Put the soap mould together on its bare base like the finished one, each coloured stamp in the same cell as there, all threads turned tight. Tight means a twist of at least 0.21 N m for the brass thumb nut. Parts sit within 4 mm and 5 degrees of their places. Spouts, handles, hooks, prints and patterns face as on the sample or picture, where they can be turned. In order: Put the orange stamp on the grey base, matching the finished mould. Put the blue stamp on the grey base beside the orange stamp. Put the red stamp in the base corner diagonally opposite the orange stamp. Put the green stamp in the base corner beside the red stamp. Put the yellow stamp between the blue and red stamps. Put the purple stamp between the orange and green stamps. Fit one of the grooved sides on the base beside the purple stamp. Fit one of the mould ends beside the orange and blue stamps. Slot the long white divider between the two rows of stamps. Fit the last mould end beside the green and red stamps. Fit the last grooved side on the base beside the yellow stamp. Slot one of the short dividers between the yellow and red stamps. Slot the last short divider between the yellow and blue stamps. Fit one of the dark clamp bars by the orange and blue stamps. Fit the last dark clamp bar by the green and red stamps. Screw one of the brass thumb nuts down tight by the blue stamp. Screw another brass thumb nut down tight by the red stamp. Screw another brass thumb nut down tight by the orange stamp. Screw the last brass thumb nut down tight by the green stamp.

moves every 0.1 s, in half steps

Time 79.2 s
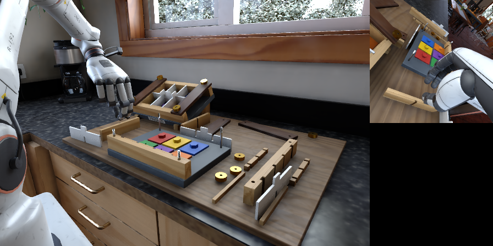C519 R442562452503600494571494430022t521545677i534588678m509588678r486557594l470556585e424470376

R480506540504468500500
R491512520503482501500
R497512507
R500506500
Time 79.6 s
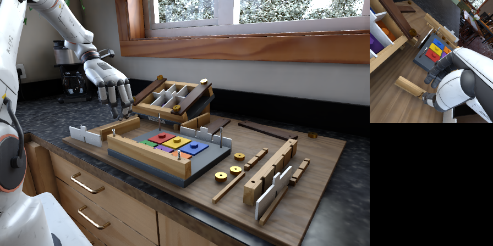C519 R440564457504600496579494438022t521545677i534588678m509588678r486557594l470556585e421472378

R502500499503500501500
hold
hold
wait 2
R502498496
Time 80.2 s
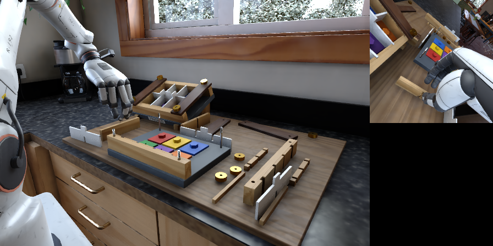C519 R440564457504600496579495438022t521545677i534588678m509588678r486557594l470556585e421471377

hold
hold
hold
R501508497
R501520497
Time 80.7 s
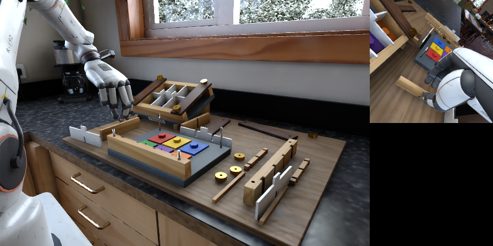C519 R441566457503600496579495438022t521545677i534588678m509588678r486557594l470556585e422471377

R501532497
R501536497
R500528496
R501516497
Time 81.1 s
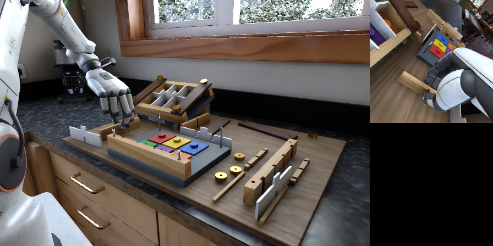C519 R441573457504600496579495438022t521545677i534588678m509588678r486557594l470556585e421473379

R501506497
hold
hold
Rt500504500i500498500m500497500
Rt500506500i500495500m500494500
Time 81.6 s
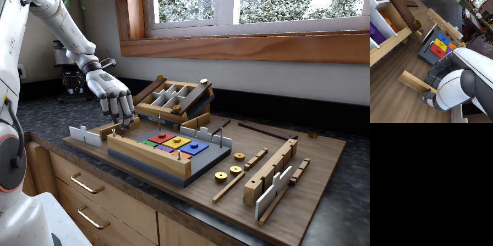C519 R441573457504600496579495438019t521547677i534587678m509587678r486557594l470556585e421473379

hold
Rt500505500i500495500m500494500
Rt500505500i500495500m500494500
Rt500501500i500495500m500499500
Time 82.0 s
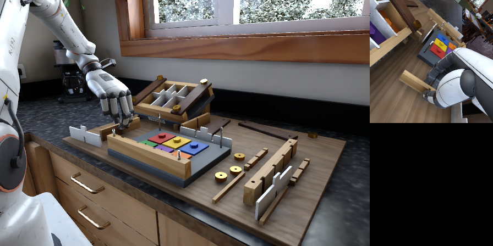C519 R441573457504600497579495438009t522551678i534581678m509581679r486557594l470556585e421473379

Rt500502499i500499500m500498499
Rt501512496i499496498m500495497r500500498l500500498
Rt502521493i498493497m499490496r500500496l501500496
Rt502527490i498489495m499487494r500500496
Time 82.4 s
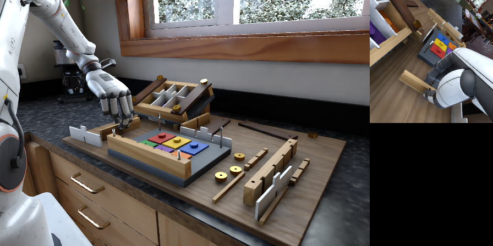C519 R441573457504600496579495438007t522553677i534581678m509580678r486557591l470556582e421473379

R501496497r500500496l501501496
R501488497i498488496r500500496l501501496
R499474498r500500496
R501452497i497489496r500501496l500501497
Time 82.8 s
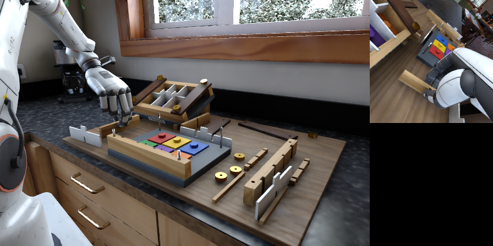C519 R440570457503600496579495438006t522553676i534580678m509580678r486557586l470557578e421473379

R502434496r500501496l500501497
R508426490
R516430483r499501496l500501497
R531436471
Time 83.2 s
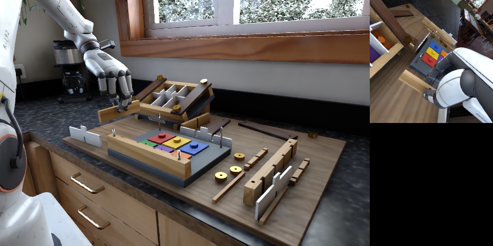C519 R443555455503600497579496438006t521553676i533581678m509580678r486558582l469558574e422468374

R546446457
R564464439r500502498l500501498
R577482426
R584494420
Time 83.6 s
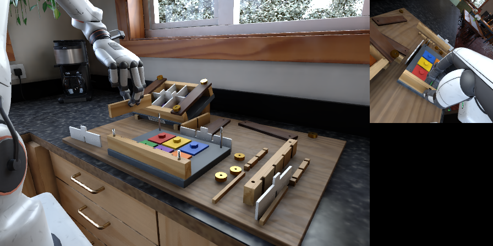C519 R457549442503600497579496439006t521553676i533581678m509580678r486560580l469560572e427460361

R585498417499502498500
R585498417
R583498421
R586500418
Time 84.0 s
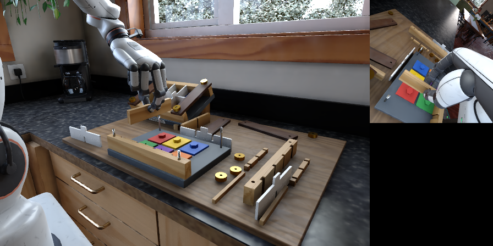C519 R475549424502600498578496438006t521553676i533581678m509580678r486560580l469560572e432453346

R586500418
R586498418499502498500
R583498421
R584500422
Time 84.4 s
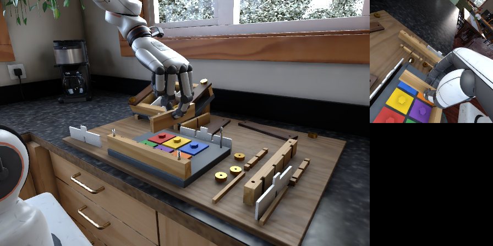C519 R493549407502600498578497438006t521553676i533581678m509580678r486560580l469560572e433450333

R574504430498502497500
R558518445
R536532463
R519534481
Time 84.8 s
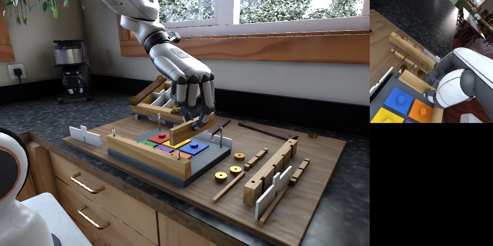C519 R504553397502600497578496437006t521553676i533581678m509580678r486560580l469560572e433450329

R507526493
R502514499
hold
R499498498
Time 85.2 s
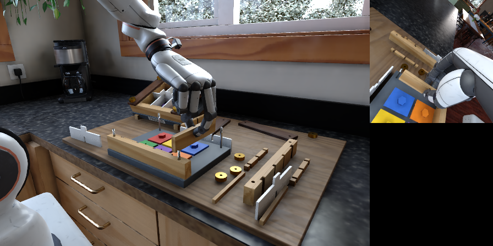C519 R504556397503600497578495437006t521553676i533581678m509580678r486560580l469560572e434450330

hold
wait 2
R500500500
hold
hold
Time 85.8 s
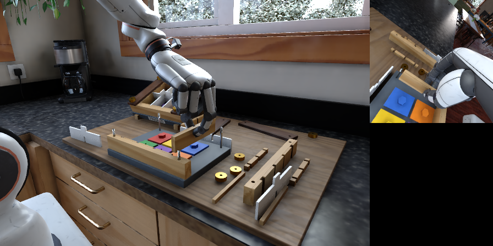C519 R504556397503600497578495437006t521553676i533581678m509580678r486560580l469560572e434450330

hold
R499502498500498500500
R497506499499498498500
R497510499499498498500
R499512498
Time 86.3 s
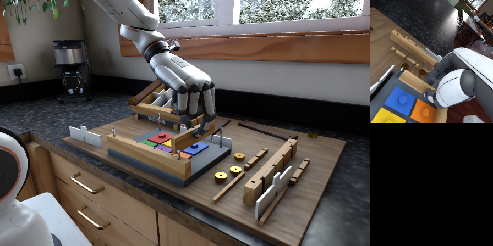C519 R504558397504600496578494438006t521553676i533581678m509580678r486560580l469560572e434450331

R501510497
R501506497
hold
R499500498t502524491r499501499
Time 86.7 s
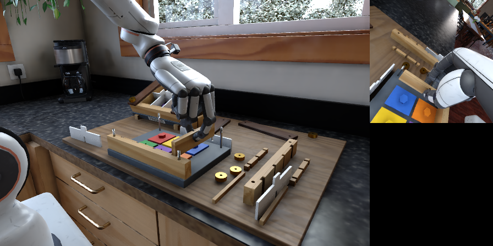C519 R504560397504600496578494438006t521553676i533581678m509580678r486560579l469560572e434450331

hold
hold
R501506497
R501516497
R502524499
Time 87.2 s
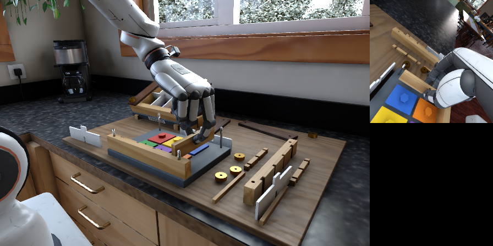C519 R504562397504600496578494438006t521553676i533581678m509580678r485561579l469560572e434450332

R500526500
R499524498
R499520498
R501516497
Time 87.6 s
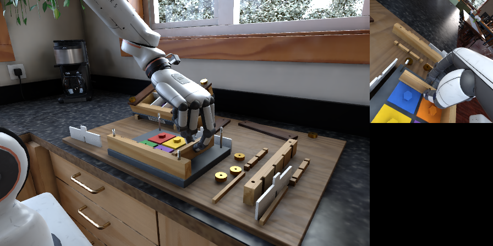C519 R504567397504600496578494438006t521554676i533581678m509580678r485561579l469560572e436451335

R501510497
hold
R499510498
Rm499486494r500501500
R499510498498500501500
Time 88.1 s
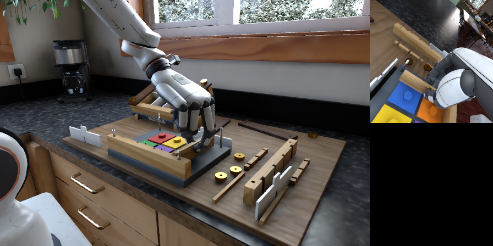C519 R504567397504600496578494438006t521554676i533581678m509580678r485561579l469560572e436451335

hold
hold
R500504496
R500500496
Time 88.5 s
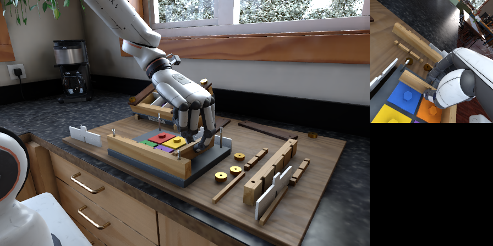C519 R504567397504600496579494438006t521554676i533581678m509580678r486561579l469560572e436451335

R500496496
R499494498
R501494497
R501498497
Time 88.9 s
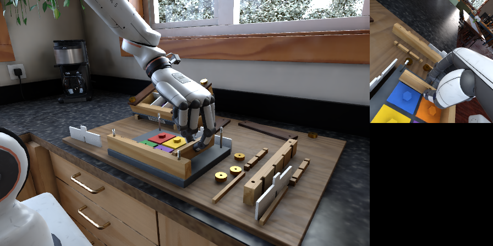C519 R504566397504600495578494438006t521554676i533581678m509580678r486561579l469560572e436451335

R501502497
R500506500
R500508500
R499508498
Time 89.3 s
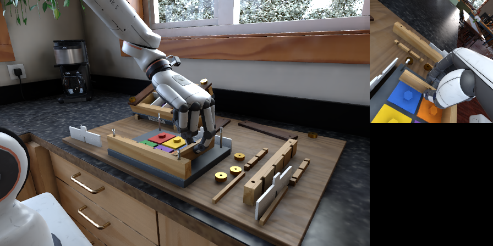C519 R504568397504600495578494438006t521554676i533581678m509580678r486561579l469560572e436451336

Rt501523492i499489496m499486493
hold
hold
Rt500512496i499495498m499493497
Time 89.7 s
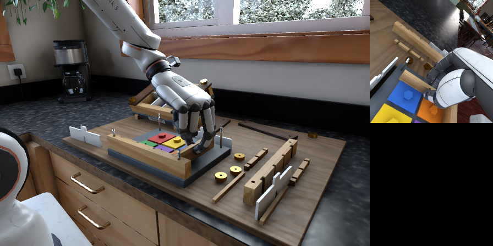C519 R504568397504600495578494438006t522553676i534581678m510580678r486561579l469560572e436451336

Rt500501500i499500500m499500500
Rt500499500i499501500m500501500
Rt500499500i499502500m500502500
Rt500499500i500502500m500502500
Rt500498500i500503500m500503500
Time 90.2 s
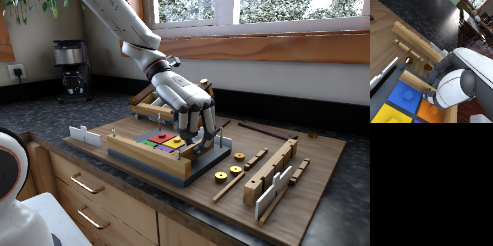C519 R504568397504600495578494438011t521551677i533583678m509583679r486561579l469560572e436451336

Rt500496499i500504500m500504500
Ri500502500m500504500r500499501l500499501
Rt500498500r500498506l501498505
Rm500500499r500498505l500498504
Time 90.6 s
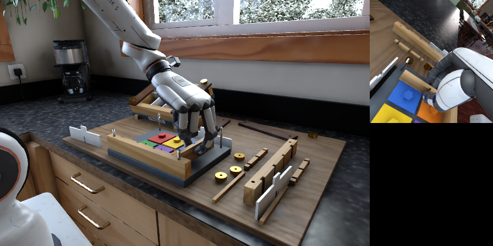C519 R504568397504600495578494438018t521547676i533586678m509587679r486560581l468558573e436451336

R501494497r500498509l501498508
R501482497r500500506l500499505
R501468502500496500500t500502500m500499500r500498508l501498507
R501458506500488500500t501507498i500497499m500497499r500499503l501499503
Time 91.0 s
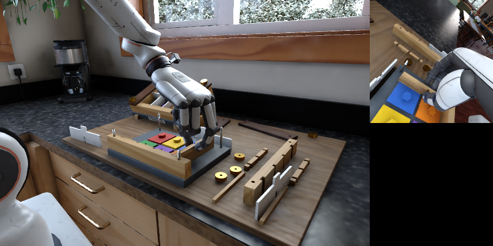C519 R504565397504600496579494439017t521547677i533586678m509586678r486558590l469556581e435451334

R503462517500474500500t500502499i500499500m500499500r500499503l501499503
R507478531502454499500t500499500r500500502
R509490541502440499500
R511494545502434499500
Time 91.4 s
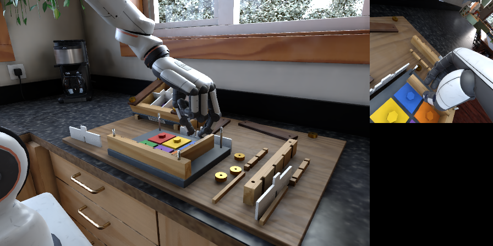C519 R506560404505600497594494466015t521549676i533585678m509585678r486557594l469555584e432450327

R511494545502432499500
R511496545502432499500
R512496546502432499500
R512496546503432501500
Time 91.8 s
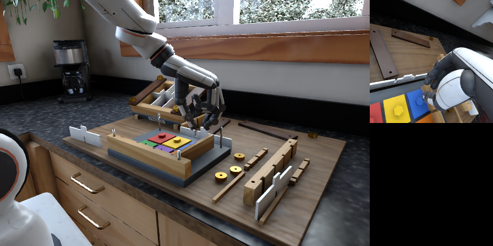C519 R508559414505600499599495516015t521549676i533585678m509585678r486557594l469555584e430449322

R512496542503436501500
R509496534504448500500
R509496530504456500500
R509496525504460500500
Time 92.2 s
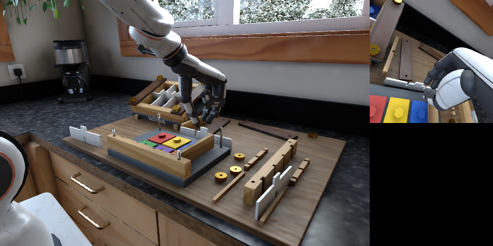C519 R510559423504600501583496555015t521549676i533585678m509585678r486557594l469555584e431449322

R509496523503466501500
R507498519503470501500
R506500517503472501500
R504506514503478501500
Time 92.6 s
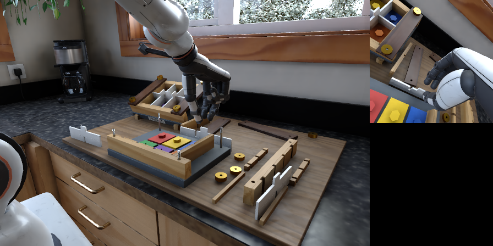C519 R512558427504600503568495573015t521549676i533585678m509585678r486557594l469555584e433450325

R504512510503486501500
R502512503
R502506499
hold
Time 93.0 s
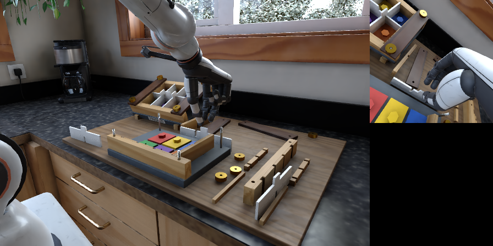C519 R512560429503600504563495578015t521549676i533585678m509585678r486557594l469555584e435450327

hold
R499508498
R499518498
R499528498
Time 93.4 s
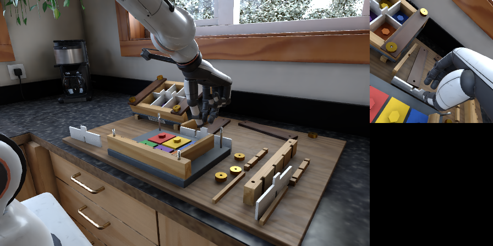C519 R512563429503600504563495577015t521549676i533585678m509585678r486557594l469555584e435450327

R499530498
R501528497
R501518497
hold
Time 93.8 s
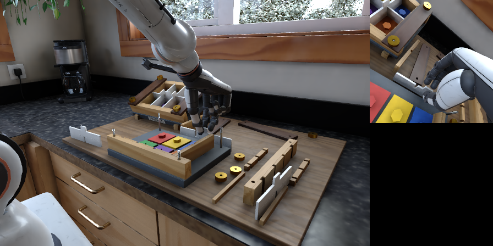C519 R512568429503600504563495577015t521549676i533585678m509585678r486557594l469555584e437450330

R499500498
hold
Rt500504500i500496500m500496500
hold
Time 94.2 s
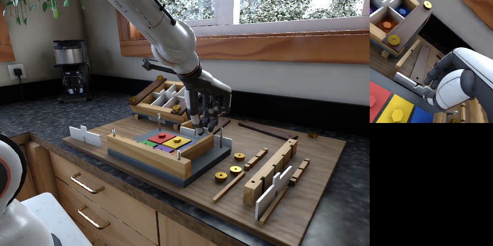C519 R512568429503600504563495577012t521550676i533583678m509583678r486557594l469555584e438450330

Ri500496500m500495500
Rt500504500i500495500m500495500
hold
Rt500503500i500495500m500495500
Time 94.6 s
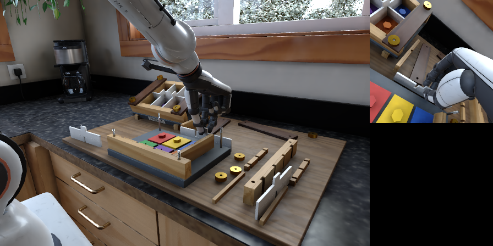C519 R512568429503600504563495577003t522554677i534578678m509578678r486557594l469555584e438450330

Rt500499500i500495500m499500500
Rt500506498i499497499m500498499r500500499l501500499
Rt501514495i499496497m499495497r500500496l501501497
Rt502520493i498494496m500492496l501501496
